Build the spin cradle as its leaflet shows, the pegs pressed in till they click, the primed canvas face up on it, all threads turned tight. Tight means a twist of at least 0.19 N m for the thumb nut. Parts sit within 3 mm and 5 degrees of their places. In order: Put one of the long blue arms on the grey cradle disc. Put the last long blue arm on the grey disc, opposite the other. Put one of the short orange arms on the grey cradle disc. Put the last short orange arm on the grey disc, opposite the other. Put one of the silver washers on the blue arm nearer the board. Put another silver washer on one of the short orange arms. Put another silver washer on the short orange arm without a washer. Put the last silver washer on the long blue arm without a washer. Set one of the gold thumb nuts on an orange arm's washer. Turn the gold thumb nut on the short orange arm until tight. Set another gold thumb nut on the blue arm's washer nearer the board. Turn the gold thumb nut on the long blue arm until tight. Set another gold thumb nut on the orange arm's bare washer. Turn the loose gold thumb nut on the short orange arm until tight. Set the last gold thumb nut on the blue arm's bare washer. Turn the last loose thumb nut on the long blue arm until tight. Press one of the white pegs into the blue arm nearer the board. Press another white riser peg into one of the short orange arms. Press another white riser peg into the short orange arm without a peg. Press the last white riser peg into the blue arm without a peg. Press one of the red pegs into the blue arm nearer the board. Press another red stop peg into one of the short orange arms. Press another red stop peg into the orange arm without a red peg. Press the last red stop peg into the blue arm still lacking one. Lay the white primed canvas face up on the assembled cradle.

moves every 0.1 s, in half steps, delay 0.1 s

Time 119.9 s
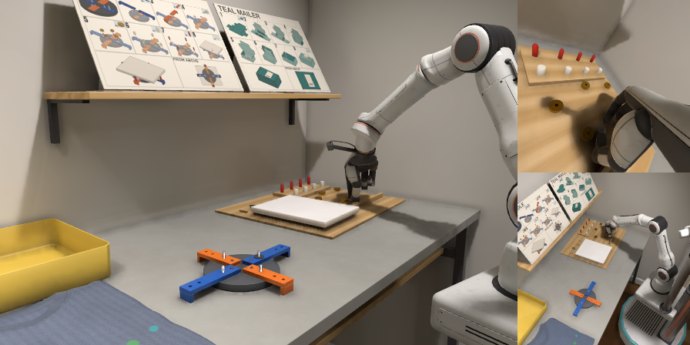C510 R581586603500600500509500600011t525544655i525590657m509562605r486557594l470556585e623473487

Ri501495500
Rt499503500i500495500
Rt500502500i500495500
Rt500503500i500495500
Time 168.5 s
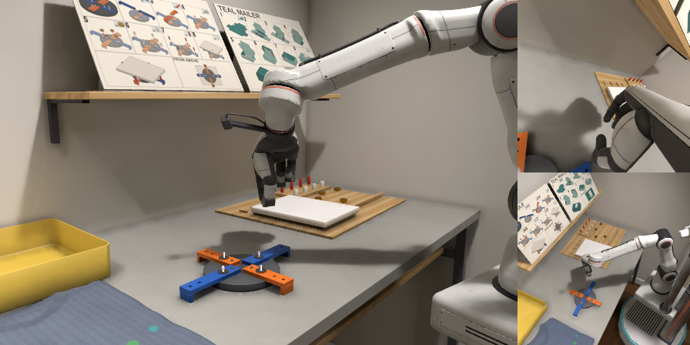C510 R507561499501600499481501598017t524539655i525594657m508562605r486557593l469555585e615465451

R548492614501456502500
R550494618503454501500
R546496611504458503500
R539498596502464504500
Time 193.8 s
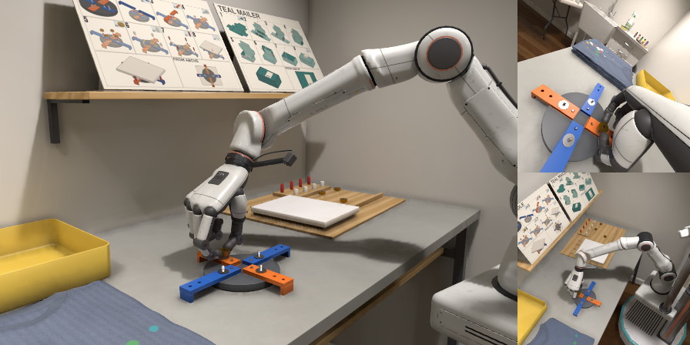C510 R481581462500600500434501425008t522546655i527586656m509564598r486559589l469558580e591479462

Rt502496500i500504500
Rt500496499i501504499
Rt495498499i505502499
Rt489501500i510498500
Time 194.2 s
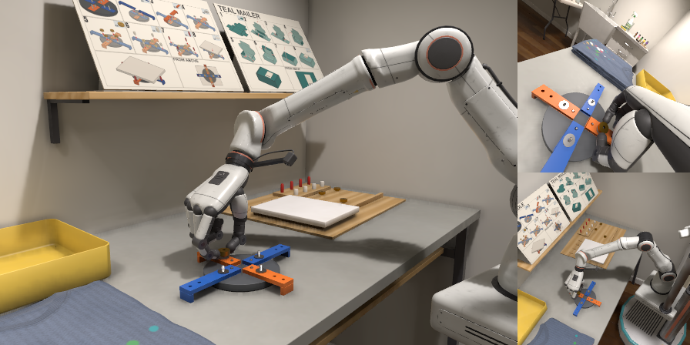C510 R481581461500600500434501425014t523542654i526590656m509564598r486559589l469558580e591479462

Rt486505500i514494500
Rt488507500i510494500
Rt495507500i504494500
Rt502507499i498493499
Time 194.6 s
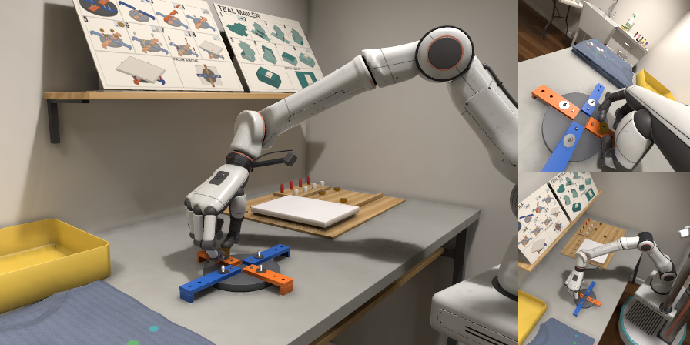C510 R481581461500600500434501425007t509546654i540585656m509564598r486559589l469558580e591479462

Rt506508499i496492498
Rt506505499i495494498
hold
Rt506503498i495496497
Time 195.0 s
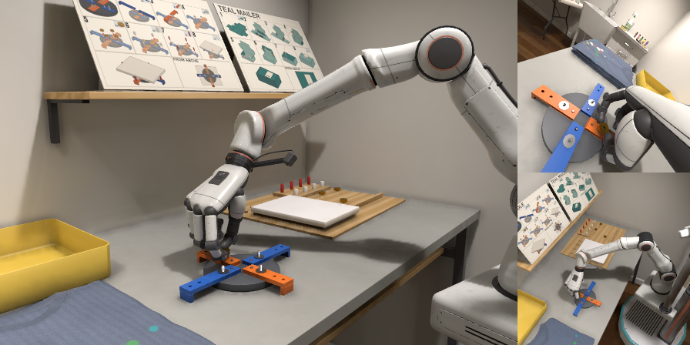C510 R481581461500600500434501425000t510552654i540581657m509564598r486559589l469558580e591479462

Rt507502498i494496497
Rt509502498i494496497
Rt509502498i493496497
Rt510503498i494496497
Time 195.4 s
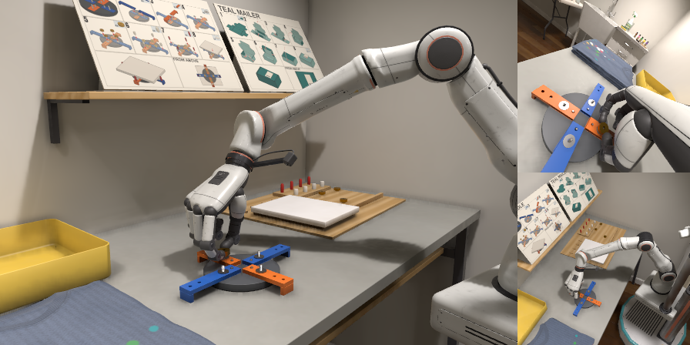C510 R481581461500600500434501425004t514549654i535584657m509564598r486559589l469558580e591479462

Rt509504498i494495497
Rt507505498
Rt503499499i497500499
Rt502497499i499503499
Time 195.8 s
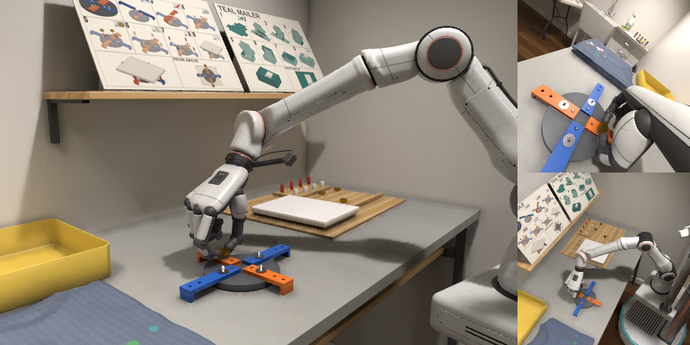C510 R481581462500600500434501425008t523546655i526586657m509564598r486559589l469558580e591479462

Rt501496499i500504499
Rt497497500i503503500
Rt491500500i508500500
Rt486504500i513496500
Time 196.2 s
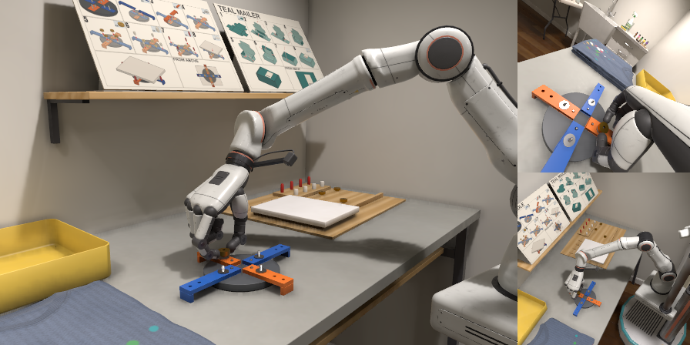C510 R481581461500600500434501425014t522542654i527590656m509564598r486559589l469558580e591479462

Rt486507500i512493500
Rt493507500i507493500
Rt500507500i501493499
Rt505507499i496493498
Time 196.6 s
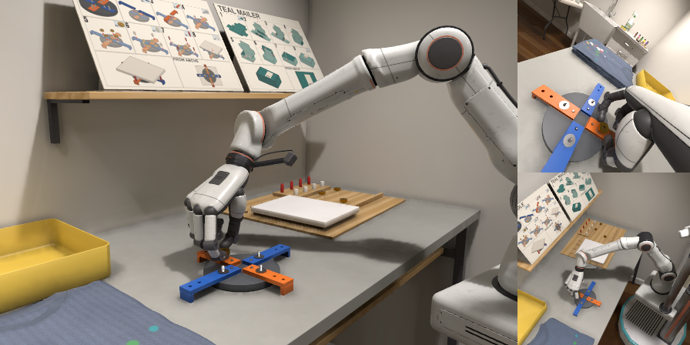C510 R481581461500600500434501425005t507548654i541583656m509564598r486559589l469558580e591479462

Rt505507499i495493498
Rt505504499i496495498
Rt506502499i496496498
Rt507502498i495497497
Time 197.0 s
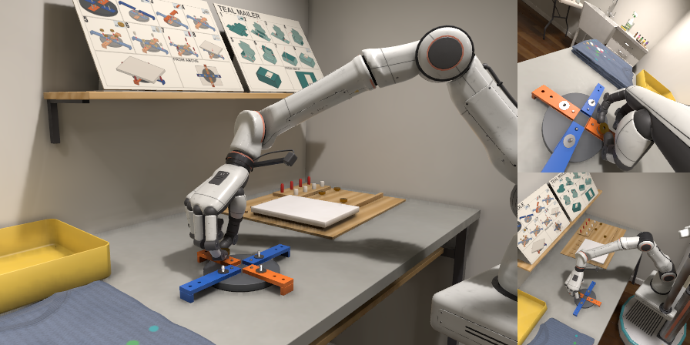C510 R481581461500600500434501425000t510552654i539581656m509564598r486559589l469558580e591479462

Rt508501498i494497497
Rt508502498i493497497
Rt509502498i493497497
Rt509504498i494496497
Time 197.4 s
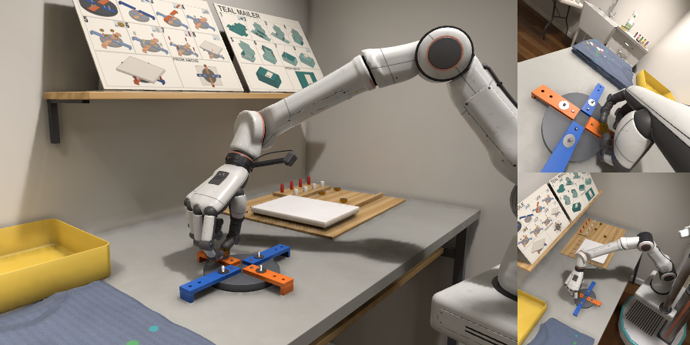C510 R481581461500600500434501425005t515548654i533584656m509564598r486559589l469558580e591479462

Rt509505498i496495498
Ri498495498
Rt503498500i499501500
Rt501496499i499504499
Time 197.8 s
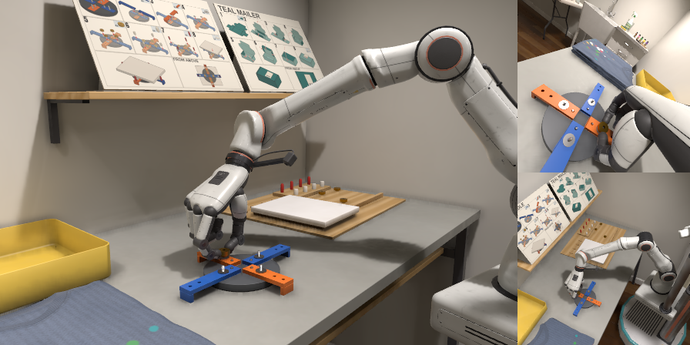C510 R481581462500600500434501425008t523545655i526586657m509564598r486559589l469558580e591479462

Rt500496499i501504499
R504498498t494498500i506502500
Rt488502500i512498500
Rt485506500i513494500
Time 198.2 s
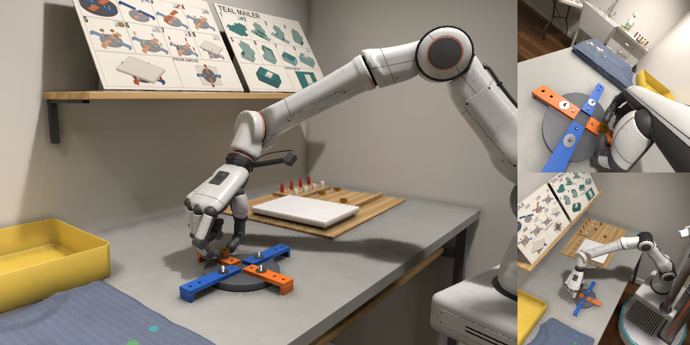C510 R481581461500600500434501425014t522541654i528590656m509564598r486559589l469558580e591479462

Rt489508500i508493500
Rt496507500i502493500
Rt503507499i498493498
Rt506507499i496493498
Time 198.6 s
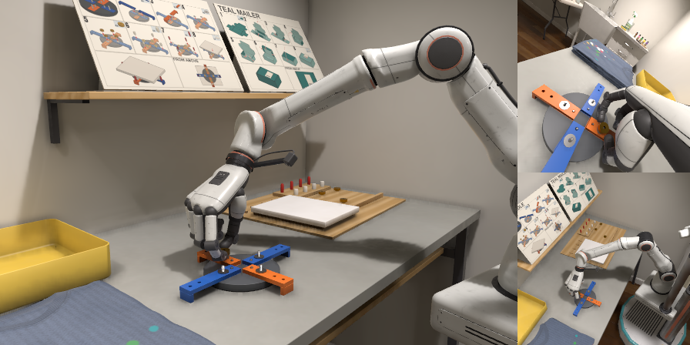C510 R481581461500600500434501425002t507550654i540582656m509564598r486559589l469558580e591479462

Rt506505499
Rt506503499i496496498
Rt506502499i495497498
Rt507502498i494497497
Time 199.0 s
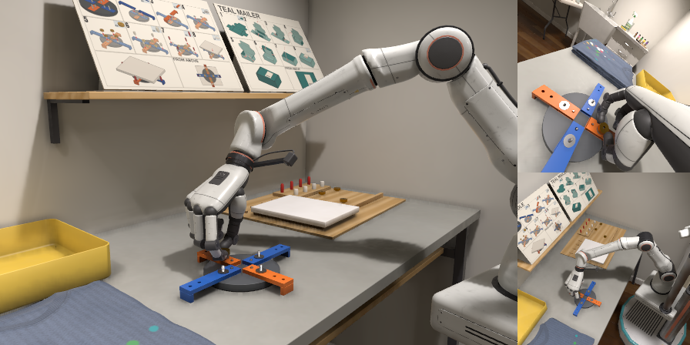C510 R481581461500600500434501425000t511551654i538581656m509564598r486559589l469558580e591479462

Rt509502498i494497497
Rt510502498i494497497
Rt510503498i494496497
Rt509504497i494495497
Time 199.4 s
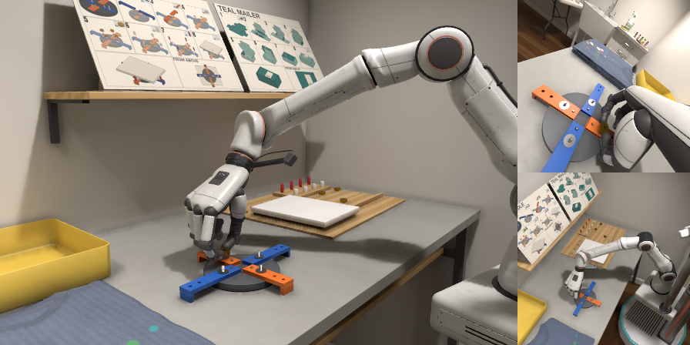C510 R481581461500600500434501425007t517547655i531585657m509564598r486559589l469558580e591479462

Rt508505497i496495497
Rt504499499i498500499
Rt502497500i499503500
Rt501496500i500504500
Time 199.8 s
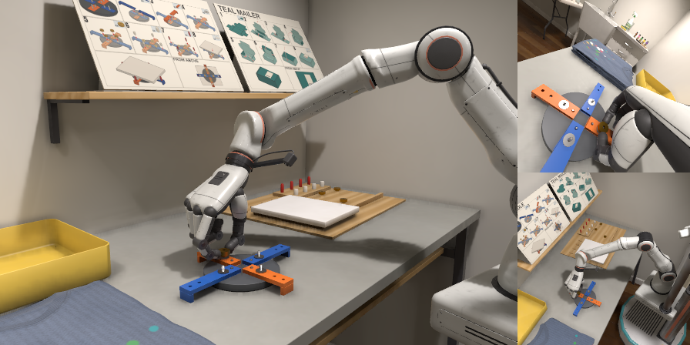C510 R481581462500600500434501425010t523544654i525587656m509564598r486559589l469558580e591479462

Rt497498500i504502500
Rt490501500i510499500
Rt486505500i514495500
Rt487507500i511494500
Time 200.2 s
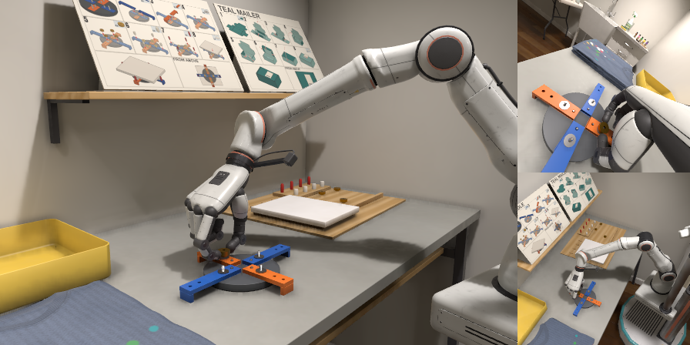C510 R481581461500600500434501425014t519542654i530589656m509564598r486559589l469558580e591479462

Rt494507499i505494499
Rt500507499i499493498
Rt505507499i496492498
Rt506505499i495494498
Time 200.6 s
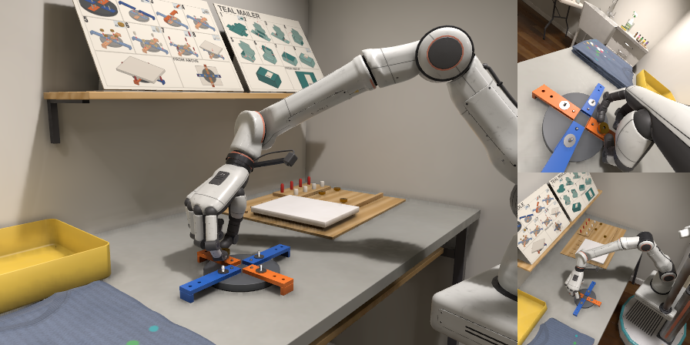C510 R481581461500600500434501425000t508551654i540581656m509564598r486559589l469558580e591479462

hold
Rt506503499i495496498
Rt507502499i495496498
Rt509502498i494497497
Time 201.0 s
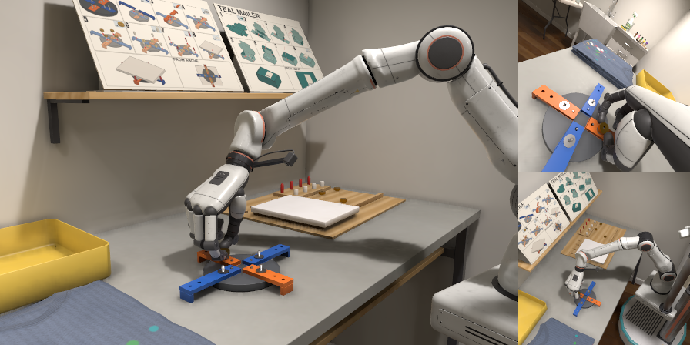C510 R481581461500600500434501425001t510551654i537582657m509564598r486559589l469558580e591479462

Rt510502498i494497497
Rt510503498i493496497
Rt510504498i494495497
Rt509505498i496495497
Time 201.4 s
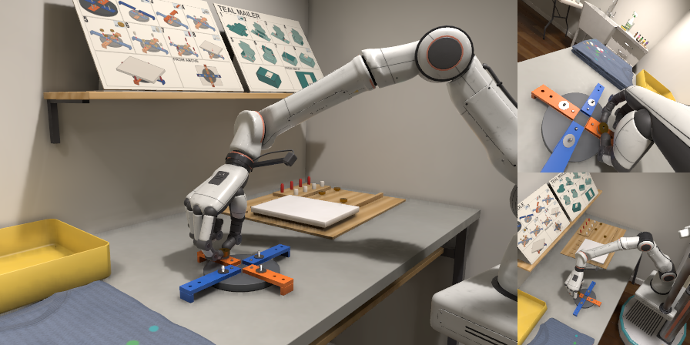C510 R481581461500600500434501425007t518546655i529586657m509564598r486559589l469558580e591479462

Rt505500499i498500499
Rt502498499i499502499
Rt501496499i500504499
Rt499496500i502502500
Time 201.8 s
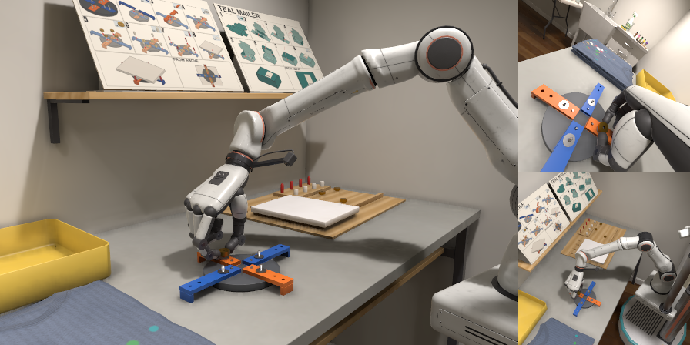C510 R481581461500600500434501425011t524544654i525588656m509564598r486559589l469558580e591479462

Rt493499500i507500500
Rt487503500i512496500
Rt486507500i513494500
Rt491507500i508494500
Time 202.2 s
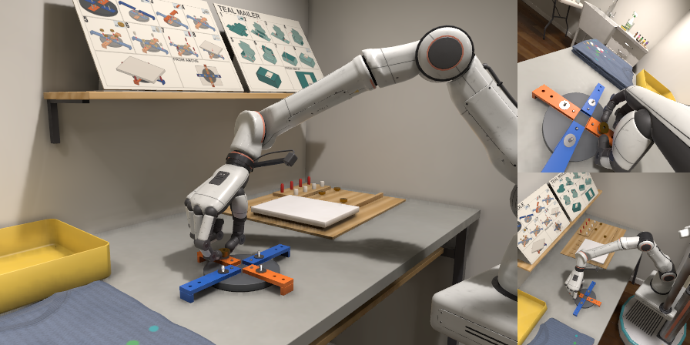C510 R481581461500600500434501425013t516542654i534589656m509564598r486559589l469558580e591479462

Rt498507500i501494500
Rt503507499i496493498
Rt505507499i495492498
Rt506504499i496494498
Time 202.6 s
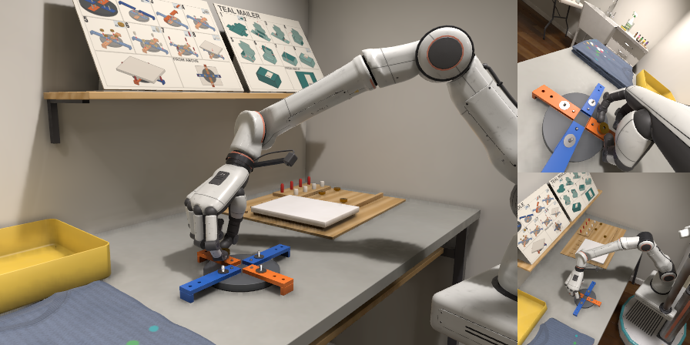C510 R481581461500600500434501425000t509551654i540581656m509564598r486559589l469558580e591479462

Ri496495498
Rt507502498i495496497
Rt508502498i494497497
Rt509502498i493497497
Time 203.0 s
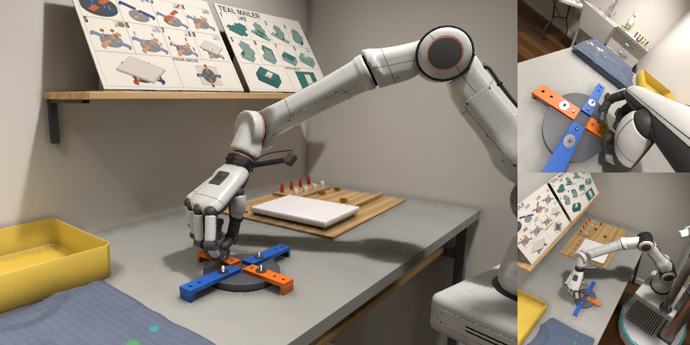C510 R481581461500600500434501425001t511550655i538582657m509564598r486559589l469558580e591479462

Rt509503498i493496497
Rt509504498i494496497
Rt508505498i495495497
hold
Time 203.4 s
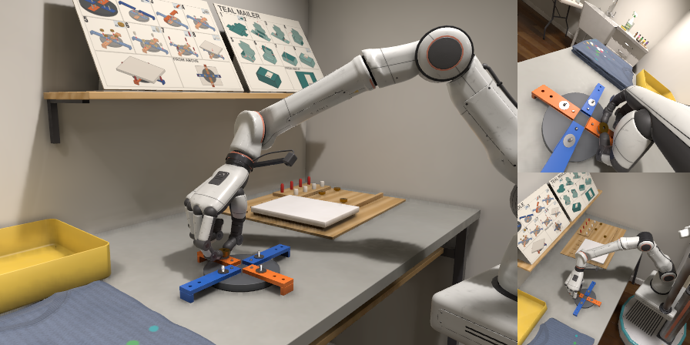C510 R481581461500600500434501425007t520546655i529586657m509564598r486559589l469558580e591479462

Rt503499499i499501499
Rt502496499i500504499
Rt500495499
Rt495497500i505502500
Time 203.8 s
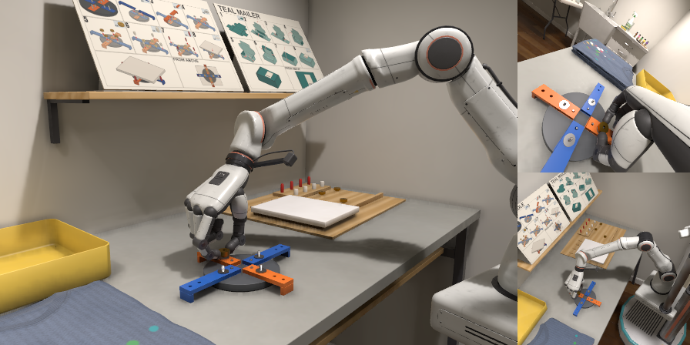C510 R481581461500600500434501425012t524543654i526589656m509564598r486559589l469558580e591479462

R502498499t489502500i511498500
Rt486506500i514494500
Rt488507500i510494500
Rt495507500i503494500
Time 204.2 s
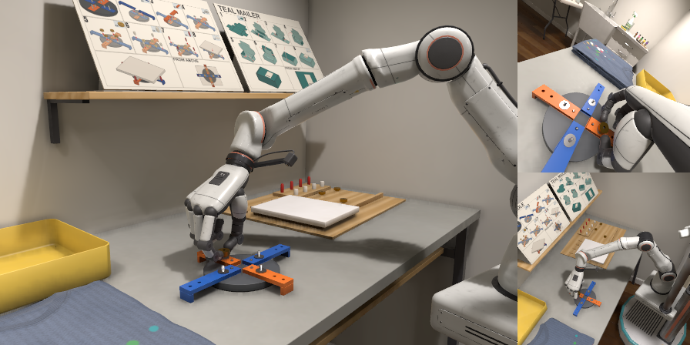C510 R481581461500600500434501425010t513544654i537587656m509564598r486559589l469558580e591479462

Rt502507499i498493499
Rt505508499i495492498
Rt506505499
Rt505503499i496496498
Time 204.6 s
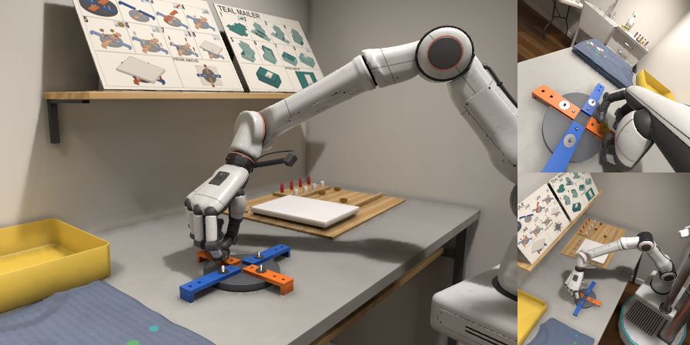C510 R481581461500600500434501425000t510552654i539580656m509564598r486559589l469558580e591479462

Rt506502499i496496498
Rt507502498i495497497
Rt508502498i494497497
Rt509502498i493497497
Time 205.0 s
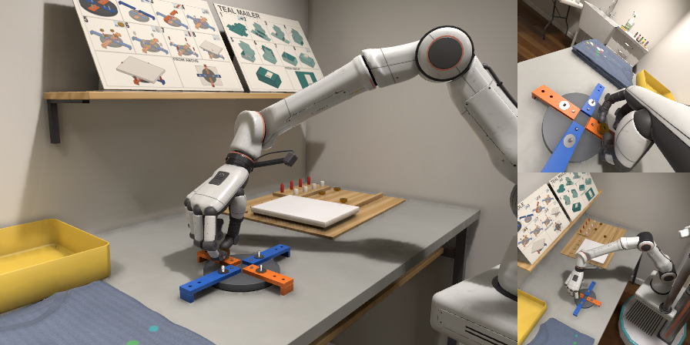C510 R481581461500600500434501425002t512550654i537582657m509564598r486559589l469558580e591479462

Rt509503498i493497497
Rt509504498i494496497
Rt508505498
Rt505499500i498500500
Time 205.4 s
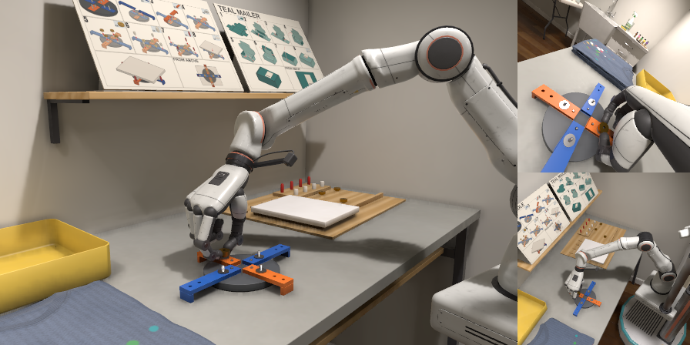C510 R481581461500600500434501425008t521546655i527586656m509564598r486559589l469558580e591479462

Rt502497500i499503500
Rt501496499i500504499
Rt497497499i503503499
Rt491500500i508500500
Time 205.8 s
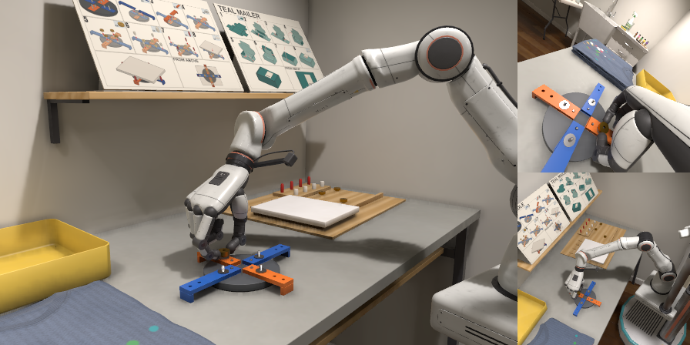C510 R481581461500600500434501425012t524543654i525589656m509564598r486559589l469558580e591479462

Rt487504500i513496500
Rt486507500i512493500
Rt492507500i506493500
Rt499507499i500493499
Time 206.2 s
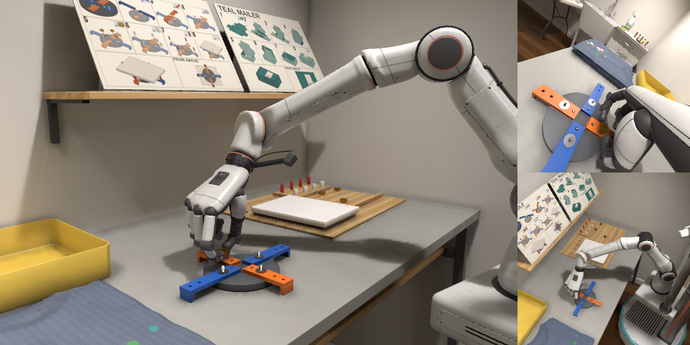C510 R481581461500600500434501425008t510545654i539586656m509564598r486559589l469558580e591479462

Rt505508499i496493498
Rt506507499i496493498
Rt505504500i496495499
Rt506503499i496496498
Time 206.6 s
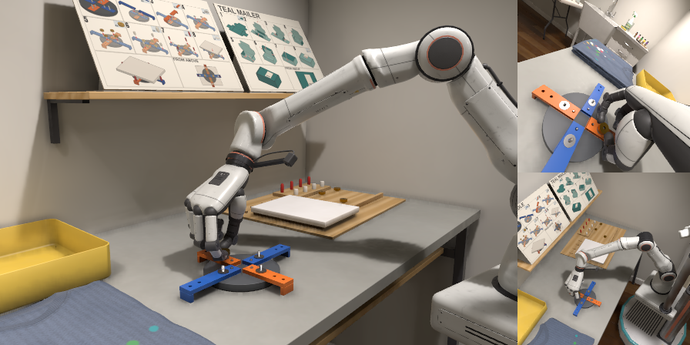C510 R481581461500600500434501425000t510552654i539580656m509564598r486559589l469558580e591479462

Rt507502498i495497497
Rt508501498i494497497
Rt509502498i493497497
Rt510502498i493497497
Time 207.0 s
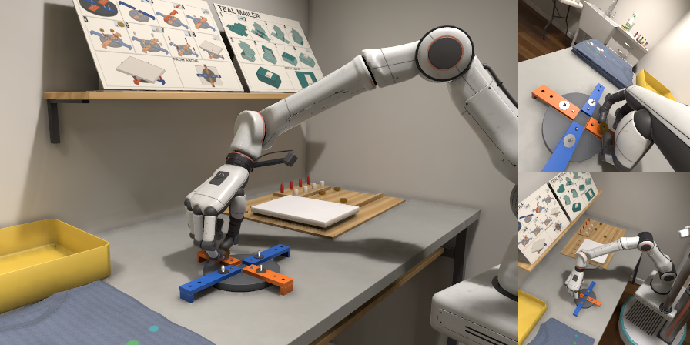C510 R481581461500600500434501425004t513549654i535583656m509564598r486559589l469558580e591479462

Rt510504498i494496497
Rt509505498i495495498
Rt507506498
Rt503498500i499501500
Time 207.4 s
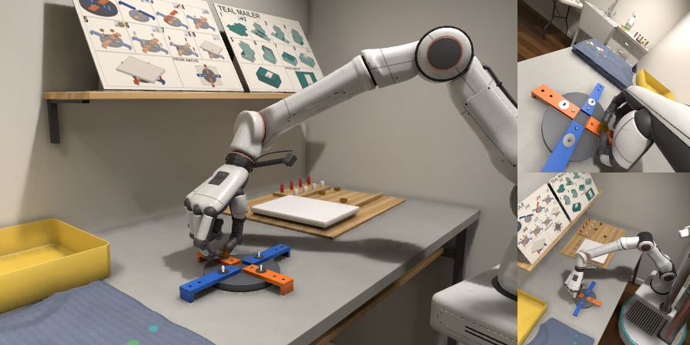C510 R481581462500600500434501425008t521545655i526586656m509564598r486559589l469558580e591479462

Rt501496499i500504499
Rt500496499i502504499
Rt494499500i506502500
Rt488503500i511498500
